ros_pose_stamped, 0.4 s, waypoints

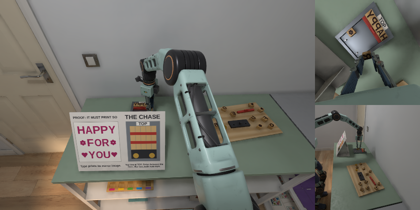R 649 155 904, -1 -1 -100, 91 -42 -1, 29. Base. Camera 1 132 1567, 71 -2 -71, -3 -100 0
pose: {position: {x: 0.6487, y: 0.1546, z: 0.9037}, orientation: {x: -0.843, y: -0.537, z: 0.007, w: 0.000}}
gripper: {position: 0.0289}
base: {forward: 0.0000, left: 0.0000, turn_left: 0.000}

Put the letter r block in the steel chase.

pose: {position: {x: 0.6500, y: 0.2273, z: 0.8828}, orientation: {x: -0.734, y: -0.680, z: 0.002, w: 0.003}}
gripper: {position: 0.0231}
base: {forward: 0.0000, left: -0.0002, turn_left: 0.000}
